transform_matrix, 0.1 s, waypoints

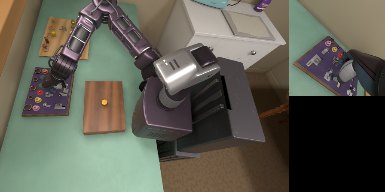R 462 -83 856, -14 -6 -99, 98 16 -15, 12, tips 12 22 104, 13 56 106, 6 37 62, -8 34 55, -18 33 50. Base. Camera 195 201 1490, -16 -47 -87, -97 -9 23
matrix: -0.163 0.976 -0.144 0.462 0.986 0.156 -0.065 -0.083 -0.041 -0.152 -0.987 0.856; gripper: 0.012; thumb: 0.012 0.022 0.104; index: 0.013 0.056 0.106; middle: 0.006 0.037 0.062; ring: -0.008 0.034 0.055; little: -0.018 0.033 0.050
base: 0.000 0.000 0.000

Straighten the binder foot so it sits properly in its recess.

matrix: -0.167 0.974 -0.152 0.460 0.985 0.160 -0.058 -0.084 -0.033 -0.159 -0.987 0.840; gripper: 0.010; thumb: 0.012 0.023 0.104; middle: 0.006 0.037 0.061; ring: -0.008 0.034 0.054
